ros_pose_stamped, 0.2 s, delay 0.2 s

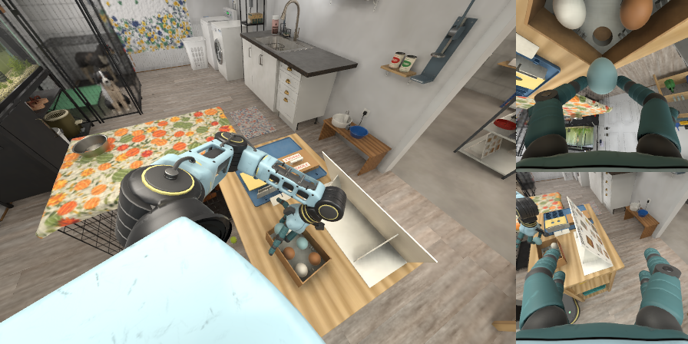R 476 -287 391, 47 73 -49, 84 -55 -2, 112, tips 19 -66 131, 19 66 131, -19 66 131, -19 -66 131. L 307 213 143, -35 41 -84, -77 -64 1, 35, tips 20 26 132, 19 -26 131, -19 -92 115, -19 95 113. Base. Head 52 49. Camera 102 60 706, 41 52 -75, 78 -62 0
right_pose: {position: {x: 0.4765, y: -0.2867, z: 0.3914}, orientation: {x: -0.761, y: -0.408, z: -0.440, w: 0.247}}
right_gripper: {position: 0.1117}
right_thumb: {thumb_x: 0.0186, thumb_y: -0.0659, thumb_z: 0.1312}
right_index: {index_x: 0.0186, index_y: 0.0657, index_z: 0.1312}
right_middle: {middle_x: -0.0186, middle_y: 0.0657, middle_z: 0.1312}
right_ring: {ring_x: -0.0186, ring_y: -0.0657, ring_z: 0.1312}
left_pose: {position: {x: 0.3073, y: 0.2135, z: 0.1430}, orientation: {x: -0.869, y: 0.408, z: 0.255, w: 0.116}}
left_gripper: {position: 0.0350}
left_thumb: {thumb_x: 0.0197, thumb_y: 0.0257, thumb_z: 0.1317}
left_index: {index_x: 0.0186, index_y: -0.0255, index_z: 0.1314}
left_middle: {middle_x: -0.0186, middle_y: -0.0916, middle_z: 0.1152}
left_ring: {ring_x: -0.0186, ring_y: 0.0945, ring_z: 0.1129}
base: {forward: 0.0000, left: 0.0000, turn_left: 0.000}
head: {pan: 0.899, tilt: 0.852}

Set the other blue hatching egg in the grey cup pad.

right_pose: {position: {x: 0.4766, y: -0.2868, z: 0.3914}, orientation: {x: -0.761, y: -0.408, z: -0.440, w: 0.247}}
left_pose: {position: {x: 0.3055, y: 0.2127, z: 0.1132}, orientation: {x: -0.868, y: 0.409, z: 0.255, w: 0.117}}
left_gripper: {position: 0.0203}
left_thumb: {thumb_x: 0.0196, thumb_y: 0.0194, thumb_z: 0.1306}
left_index: {index_x: 0.0186, index_y: -0.0172, index_z: 0.1296}
left_middle: {middle_x: -0.0186, middle_y: -0.0911, middle_z: 0.1153}
left_ring: {ring_x: -0.0186, ring_y: 0.0947, ring_z: 0.1128}
